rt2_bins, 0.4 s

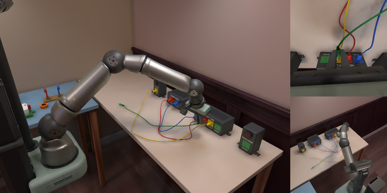R 669 -264 88, 35 4 -94, -12 99 0, 10. Camera -64 -844 698, 50 73 -46, 82 -57 -1

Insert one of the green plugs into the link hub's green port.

0 153 96 104 129 129 104 255
